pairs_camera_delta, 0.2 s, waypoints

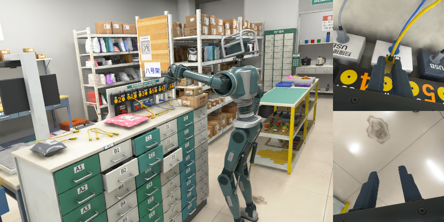R 789 329 2351, 7 97 24, -91 16 -38, 34. L -4 -183 2132, -32 82 48, -59 23 -77, 13. Base. Camera 1515, -6 -97 -24

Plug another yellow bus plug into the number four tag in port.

R: position x=+0 y=+0 z=+0 | L: position x=+0 y=+0 z=-1 grip=-13 | base forward=+0 left=+0 turn_left=+0.0
